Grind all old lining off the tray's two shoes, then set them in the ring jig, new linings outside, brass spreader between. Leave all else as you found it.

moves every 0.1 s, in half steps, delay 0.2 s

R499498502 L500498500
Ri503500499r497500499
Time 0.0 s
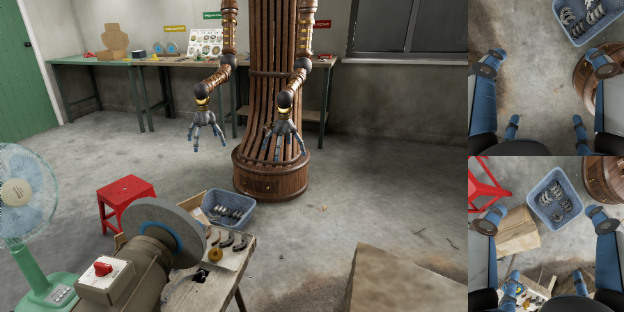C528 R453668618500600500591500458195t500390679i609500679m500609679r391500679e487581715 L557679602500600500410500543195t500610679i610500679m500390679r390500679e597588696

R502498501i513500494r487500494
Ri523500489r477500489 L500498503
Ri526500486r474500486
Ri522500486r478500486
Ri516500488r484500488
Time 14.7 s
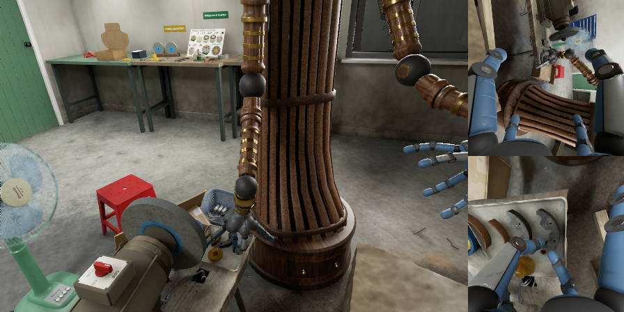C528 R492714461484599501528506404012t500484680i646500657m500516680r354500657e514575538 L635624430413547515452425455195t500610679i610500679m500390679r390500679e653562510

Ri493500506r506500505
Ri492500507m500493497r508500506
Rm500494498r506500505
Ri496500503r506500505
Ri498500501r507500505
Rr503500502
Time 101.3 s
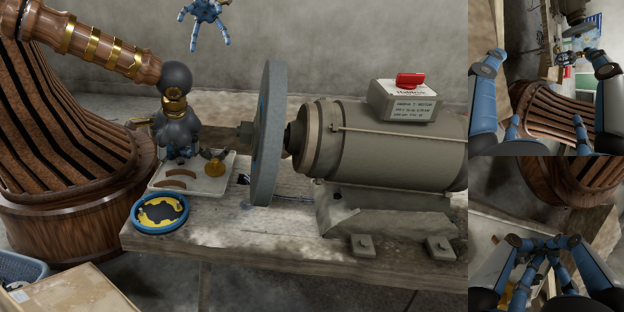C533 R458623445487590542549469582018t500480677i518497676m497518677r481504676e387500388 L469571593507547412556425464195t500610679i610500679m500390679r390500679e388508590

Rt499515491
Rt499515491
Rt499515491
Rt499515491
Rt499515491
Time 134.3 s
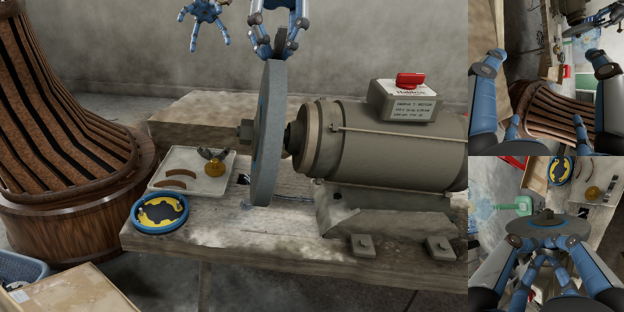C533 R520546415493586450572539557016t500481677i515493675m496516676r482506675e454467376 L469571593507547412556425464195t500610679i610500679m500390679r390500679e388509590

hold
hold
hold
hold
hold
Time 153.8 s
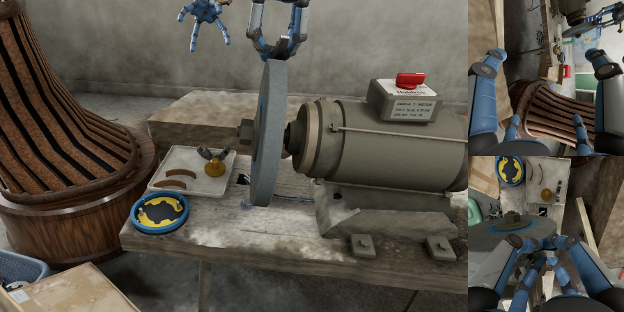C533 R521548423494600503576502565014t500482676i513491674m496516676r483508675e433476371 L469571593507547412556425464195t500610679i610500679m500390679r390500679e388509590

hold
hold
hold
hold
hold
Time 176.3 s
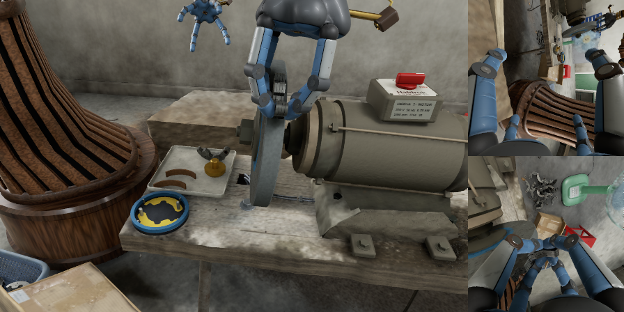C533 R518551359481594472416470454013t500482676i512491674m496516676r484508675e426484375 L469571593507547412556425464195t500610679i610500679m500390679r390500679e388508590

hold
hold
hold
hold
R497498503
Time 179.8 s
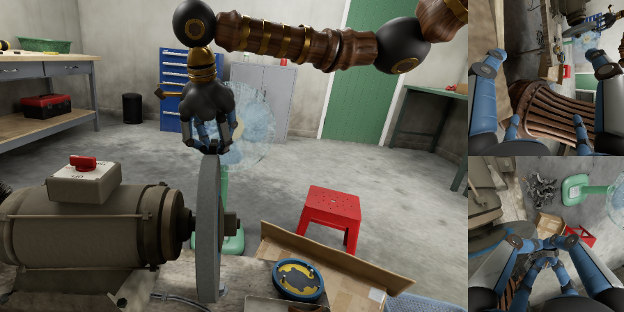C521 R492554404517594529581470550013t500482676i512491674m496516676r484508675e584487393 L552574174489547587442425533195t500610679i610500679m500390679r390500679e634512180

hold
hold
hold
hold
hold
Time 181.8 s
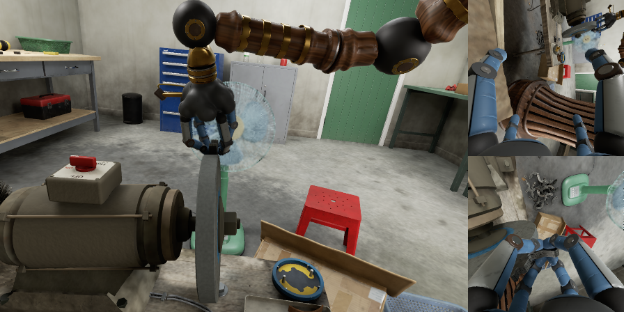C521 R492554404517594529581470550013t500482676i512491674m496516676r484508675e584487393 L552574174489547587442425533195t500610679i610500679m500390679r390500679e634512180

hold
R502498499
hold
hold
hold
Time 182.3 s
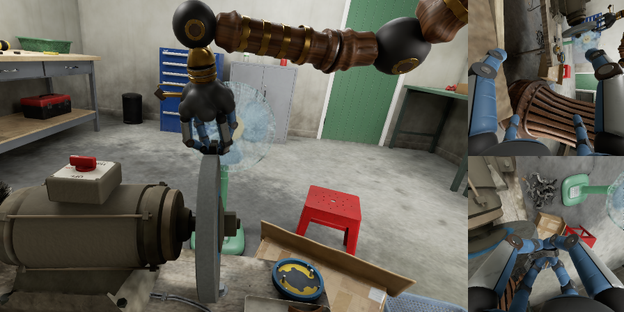C521 R492555404517594529581470550013t500482676i512491674m496516676r484508675e584487393 L552574174489547587442425533195t500610679i610500679m500390679r390500679e634512180

hold
hold
hold
hold
hold
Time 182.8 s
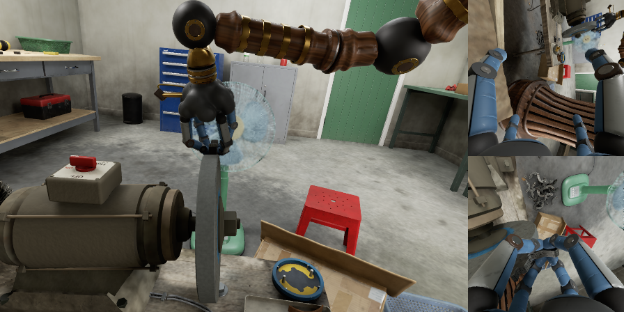C521 R492555404517594529581470550013t500482676i512491674m496516676r484508675e584487393 L552574174489547587442425533195t500610679i610500679m500390679r390500679e634512180

hold
hold
hold
hold
R503498498
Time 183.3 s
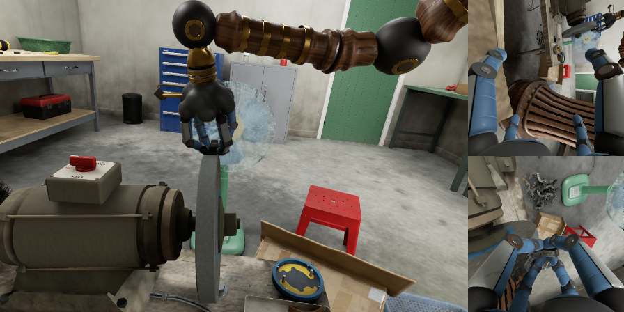C521 R492555404517594529581470550013t500482676i512491674m496516676r484508675e584487393 L552574174489547587442425533195t500610679i610500679m500390679r390500679e634512180

hold
hold
R502496499
Rt501519487m503473480
hold
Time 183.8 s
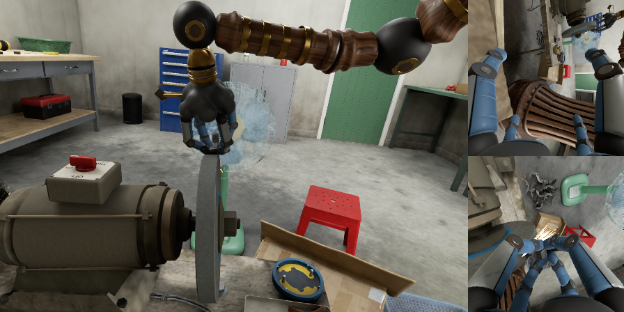C521 R492555404517594528581470550012t500484675i511492673m496516676r485510674e585487393 L552574174489547587442425533195t500610679i610500679m500390679r390500679e634512180

hold
R503496500501500502500t501518488m505473481r522486485
hold
hold
hold
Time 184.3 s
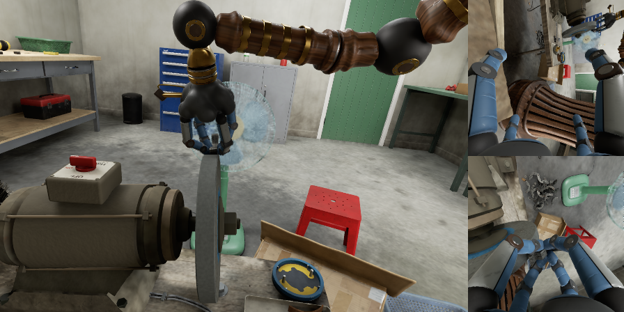C521 R492555404516594529581470550012t500484675i511492673m496515676r485510674e585488393 L553574174489547587442425533195t500610679i610500679m500390679r390500679e634512180

hold
hold
hold
Rt501518488i479511486r522485486
Rt501519488
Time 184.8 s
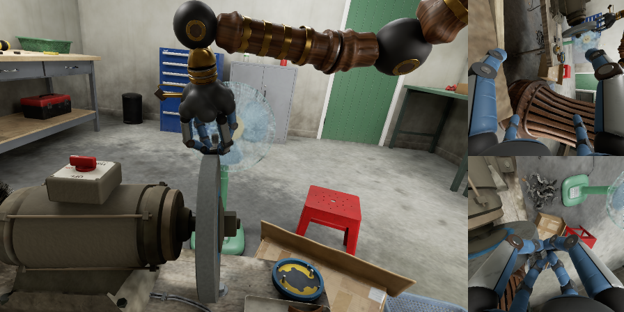C521 R492555404516594529581470550012t500484675i511492673m496515676r485510674e585488393 L552574174489547587442425533195t500610679i610500679m500390679r390500679e634512180

Rt501519488r522484486
R502498499t501519488
Rt501519487i479512485
hold
hold
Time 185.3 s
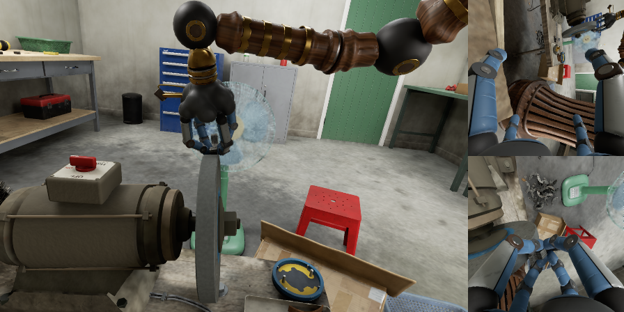C521 R492555404517594529581470550012t500484676i511491674m497515676r486510674e585488393 L552574174489547587442425533195t500610679i610500679m500390679r390500679e634512180

hold
Rt501519487r521483486
hold
hold
Rt501519487r521482486
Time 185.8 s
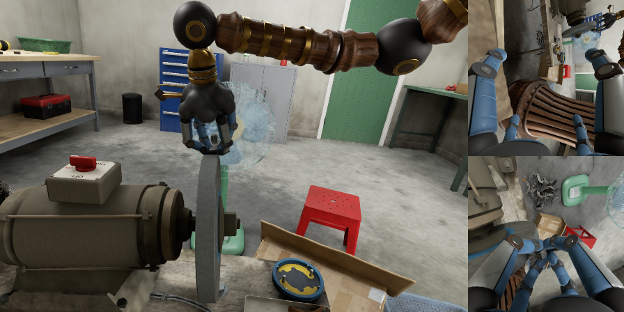C521 R492555404516594529581470550012t500484676i512491674m496515676r486510674e585488393 L552574174489547587442425533195t500610679i610500679m500390679r390500679e634512180

Rt501519487
Rt501519487i478512484
Rt501519487
Rt501519487r520481486
Rt501519487
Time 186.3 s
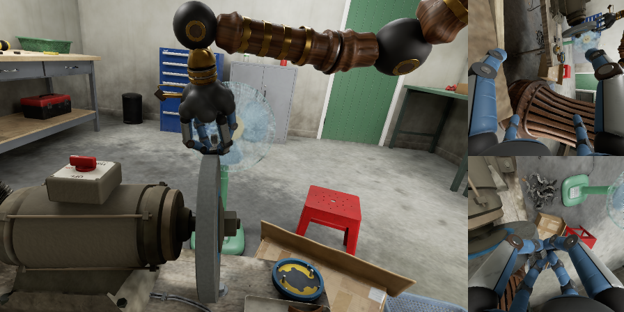C521 R492555404516594529581470550012t500484676i512491674m496515676r486510674e585488393 L552574174489547587442425533195t500610679i610500679m500390679r390500679e634512180

Rt501519487m504474482
Rt501520487
Rt501520487
Rt501520487
Rt501520487r520480487
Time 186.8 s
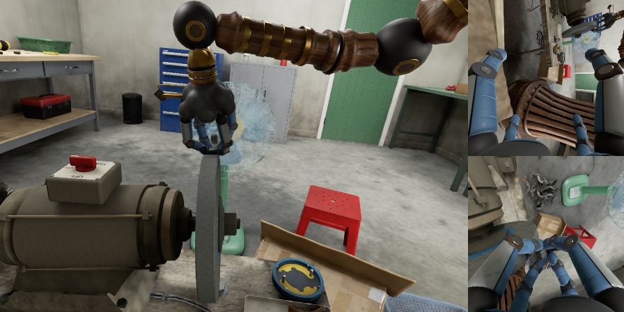C521 R492555404516594529581470550012t500484676i511491674m496515676r486510674e585488393 L552574174489547587442425533195t500610679i610500679m500390679r390500679e634512180

Rt501520487
Rt501520487
Rt501520487
Rt501520486
Rt501520486m504475482
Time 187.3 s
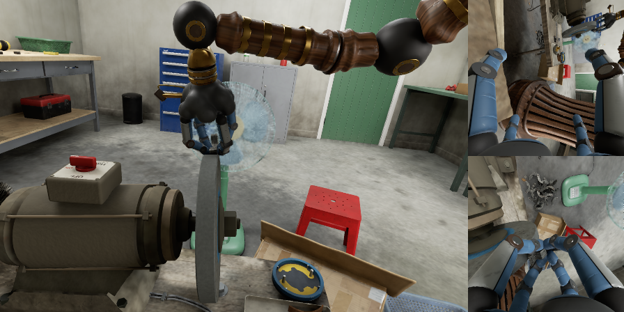C521 R492555404516594529581470550012t500483676i511491674m496515676r485510674e585488393 L552574174489547587442425533195t500610679i610500679m500390679r390500679e634512180

Rt501520486r520479486
Rt501520486i477512483
Rt501520486
Rt501520486
Rt501520487m505475483r520479487
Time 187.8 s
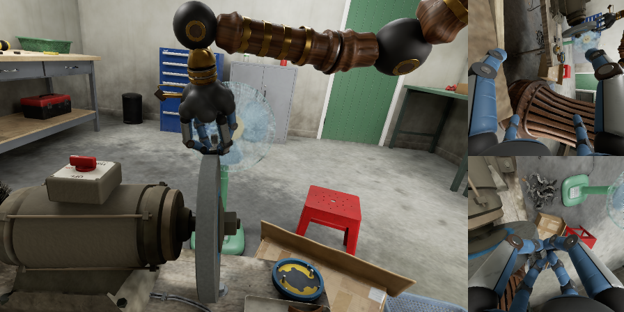C521 R492555404516594529581470550012t500483676i512491674m496515676r485509674e585488393 L552574174489547587442425533195t500610679i610500679m500390679r390500679e634512180

Rt501520486
Rt501520486
Rt501520487
Rt501519487i478512484m505476483
Rt501521486i477512483r519478486
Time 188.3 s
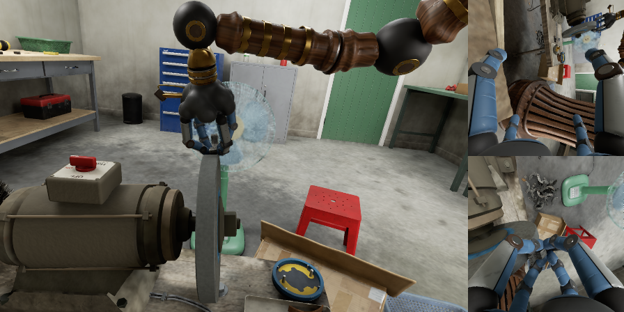C521 R492555404516594529581470550012t500483676i511491674m496515676r485509674e585488393 L552574174489547587442425533195t500610679i610500679m500390679r390500679e634512180

Rt501520487
Rt501521486r519478487
Rt501520487
Rt501519487
Rt501519487i478512484
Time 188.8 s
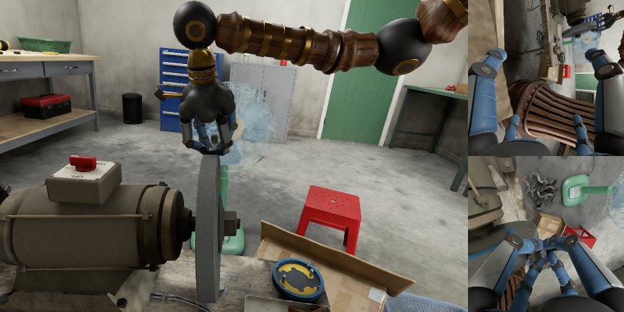C521 R492555404516594529581470550012t500483676i512491674m496515676r485509674e585488393 L552574174489547587442425533195t500610679i610500679m500390679r390500679e634512180

Rt501521486i477513483
Rt501521486r519477487
Rt501521486m505477484
Rt501520487
Rt501519487
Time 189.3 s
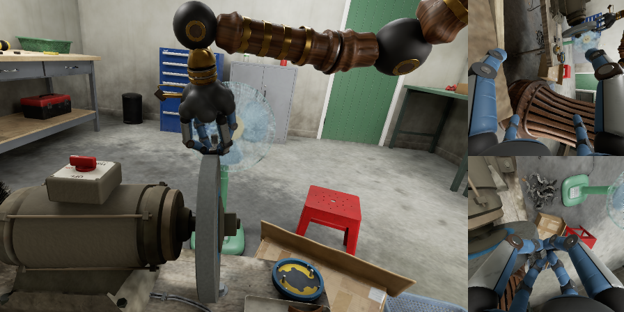C521 R492555404516594529581470550012t500483676i511491674m496515676r485509674e585488393 L552574174489547587442425533195t500610679i610500679m500390679r390500679e634512180

Rt501521486
Rt501521486
Rt501521486
Rt501520487i476512482
Rt501521486r519476487
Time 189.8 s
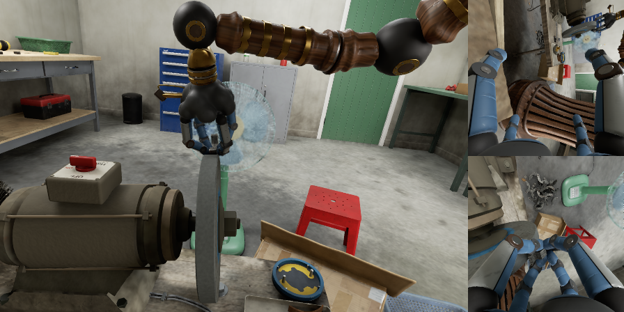C521 R492555404516594529581470550012t500483676i511491674m496515676r485509674e585488393 L552574174489547587442425533195t500610679i610500679m500390679r390500679e634512180

Rt501520486
Rt501520487
Rt501521486
Rt501520487
Rt501520487i477512483
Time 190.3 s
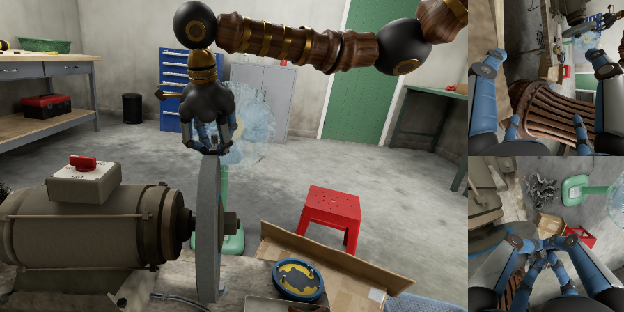C521 R492555404516594529581470550012t500483676i511491674m496515676r485509674e585488393 L552574174489547587442425533195t500610679i610500679m500390679r390500679e634512180

Rt501520486i476512482
Rt501520487
Rt501521486m506478485
Rt501520487r519477487
Rt501520487
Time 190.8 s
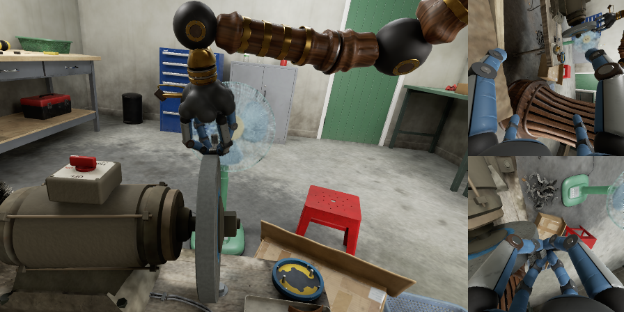C521 R492555404516594529581470550012t500483676i511491674m496515676r485509674e585488393 L552574174489547587442425533195t500610679i610500679m500390679r390500679e634512180

Rt501521486
Rt501520486
Rt501521486
Rt501521486
Rt501520487
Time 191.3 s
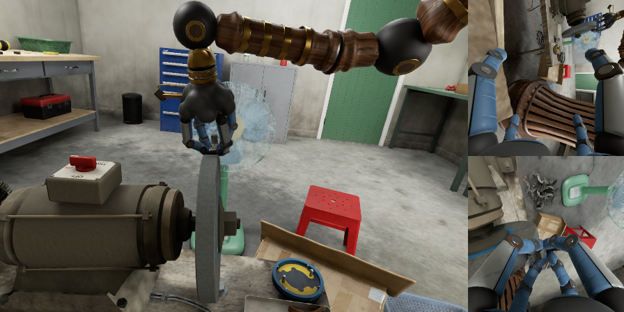C521 R492555404516594529581470550012t500483676i511491674m496515676r485509674e585488393 L552574174489547587442425533195t500610679i610500679m500390679r390500679e634512180

Rt501521486
Rt501521486
Rt501520487
Rt501521486
Rt501521486
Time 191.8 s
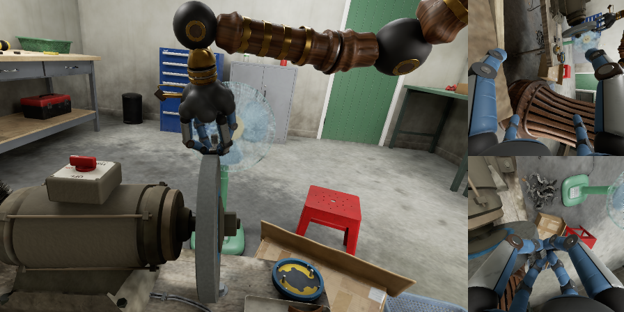C521 R492555404516594529581470550012t500483676i511491673m496515676r485509674e585488393 L552574174489547587442425533195t500610679i610500679m500390679r390500679e634512180

Rt501520487
Rt501521486i476511482
Rt501521486
Rt501520487
R501490502t501521485
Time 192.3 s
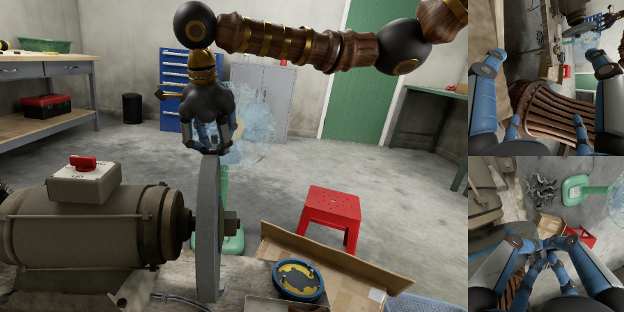C521 R492555404516594529581470550012t500483676i511491674m496515676r485509674e585488393 L552574174489547587442425533195t500610679i610500679m500390679r390500679e634512180

R500480507t501521486
R500472497496500501500t501520487
R501466472488502504500t501520487i477511482
R501466449484502505500t501521486i476511481
R501466442484502505500t501520486
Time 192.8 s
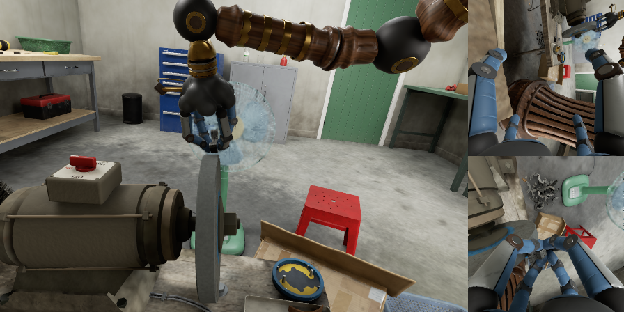C521 R492550402515596525582474551012t500483676i511491673m496515676r485509674e585487394 L552574174489547587442425533195t500610679i610500679m500390679r390500679e634512180

R500468440484502505500t501520487i476511482
R501468442482502503500t501521485
R501468442482502503500t501521486m506479486
R501466442482502503500t501520487
R500468440481502505500t501520487i477511483
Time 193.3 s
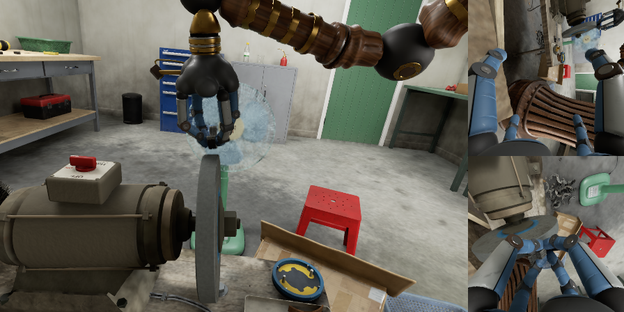C521 R491542385511599509584485553012t500483676i511491673m496515676r485509674e585491390 L552574173489547587442425533195t500610679i610500679m500390679r390500679e634512180

R501470442481504505500t501521486i476511482
R502474446484504505500t501521486
R502484450487502503500t501520487
R503500465490500503500t501520487i478511484
R504516482t501521486i475511481
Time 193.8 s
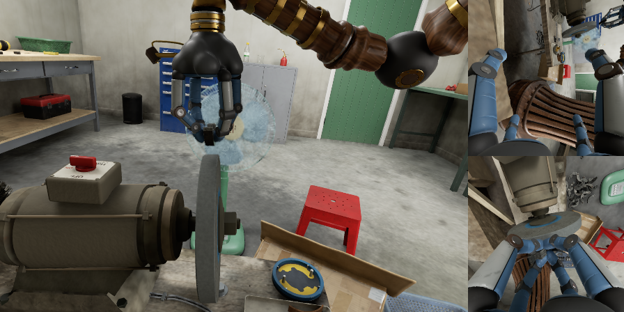C521 R491536370507600494585497552012t500483676i511491673m496515676r485509674e585495386 L553574174489547587442425533195t500610679i610500679m500390679r390500679e634512180

R505518494t501520486m507479486
Rt501520487i476511482
R503498500t501520487i478510484
Rt501521486i475511481
Rt501520487
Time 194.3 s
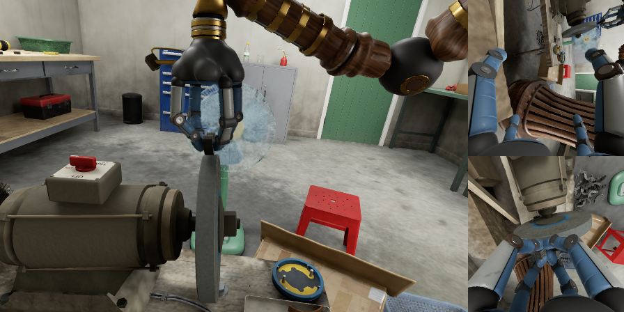C521 R491539367507599491585499552012t500483676i511491673m496515676r485509674e587497384 L552574174489547587442425533195t500610679i610500679m500390679r390500679e634512180

Rt501520487i476510482r518477488
Rt501521485i475510481
Rt501521486
Rt501520487
Rt501520487i477510483
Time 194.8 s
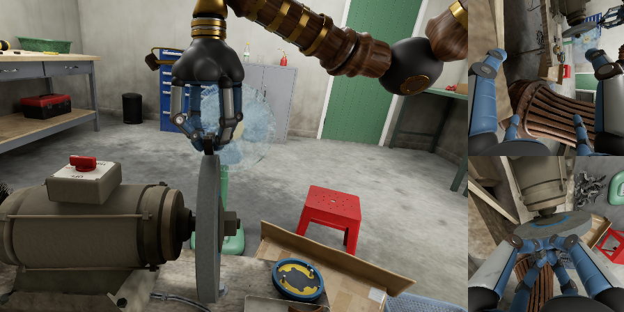C521 R491539367506599491585499552012t500483676i511491673m496515676r485509674e587497384 L552574174489547587442425533195t500610679i610500679m500390679r390500679e634512180

Rt501522485i475510481
Rt501521486
Rt501520487
Rt501520487i476510483
Rt501520487i477510484
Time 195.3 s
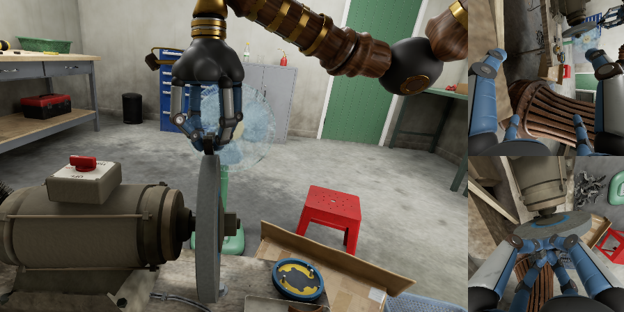C521 R491539367506599491585499552012t500483676i512491673m496515676r485509674e587497384 L552574174489547587442425533195t500610679i610500679m500390679r390500679e634512180

Rt501521486i475510481
Rt501520487
Rt501520487m507480487
Rt501520487i477510484
Rt501521486i475510481
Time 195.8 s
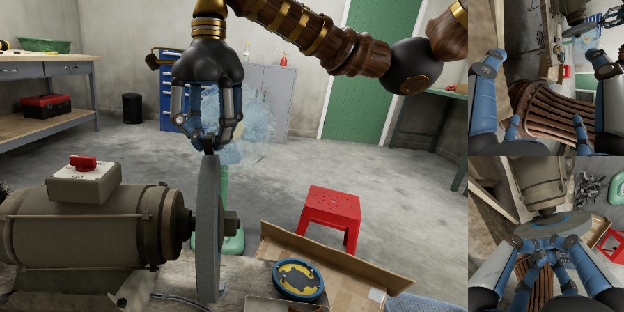C521 R491539367506599491585499552012t500483676i511491673m496515676r485509674e587497384 L552574174489547587442425533195t500610679i610500679m500390679r390500679e634512180

Rt501521486
Rt501520487
Rt501522486
Rt501521486
Rt501520487
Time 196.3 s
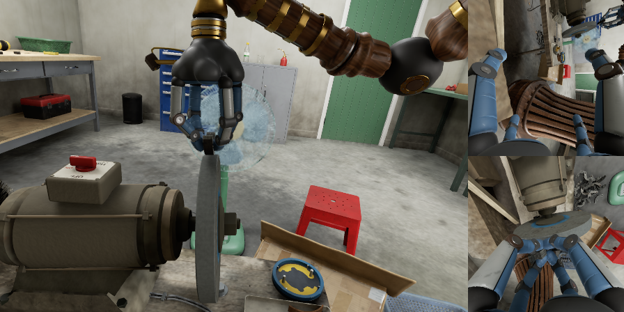C521 R491539367506599491585499552012t500483676i511491673m496515676r485509674e587497384 L552574174489547587442425533195t500610679i610500679m500390679r390500679e634512180

Rt501520487
Rt501522485
Rt501522485
Rt501520486
Rt501520487i476509482
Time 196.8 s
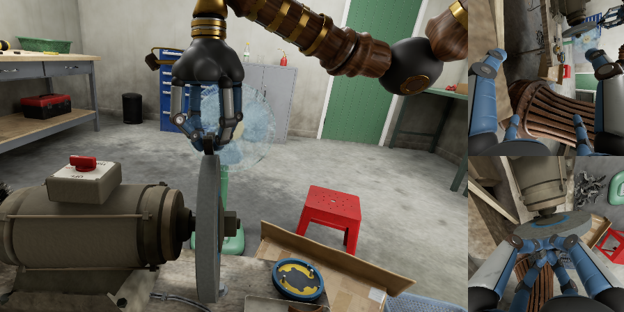C521 R491539367506599491585499552012t500483676i511491673m496515676r485509674e587497384 L552574174489547587442425533195t500610679i610500679m500390679r390500679e634512180

Rt501521486i475509481
Rt501521486
Rt501520487
Rt501520487i476509482
Rt501521486i475509481
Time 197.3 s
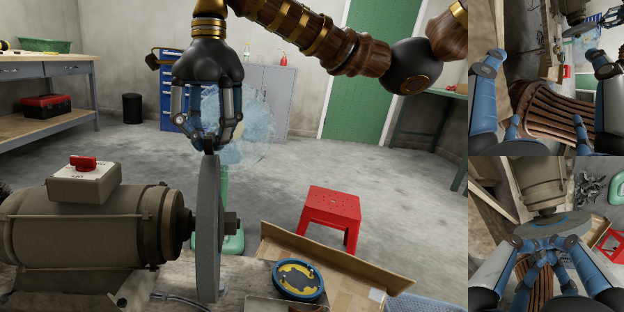C521 R491539367506599491585499552012t500483676i511491673m496515676r485509674e587497384 L552574174489547587442425533195t500610679i610500679m500390679r390500679e634512180

Rt501521486
Rt501520487
Rt501520486i476509482
Rt501520486i477509483m507481487r518478488
Rt501521486i475509481
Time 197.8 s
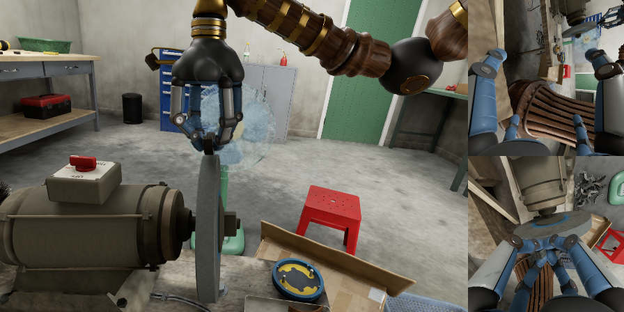C521 R491539367506599491585499552012t500483676i511491673m496514676r485509674e587497384 L552574174489547587442425533195t500610679i610500679m500390679r390500679e634512180

Rt501521486
Rt502520487
Rt502520487i477509484
Rt502522485i475509481
Rt502521486m507481488
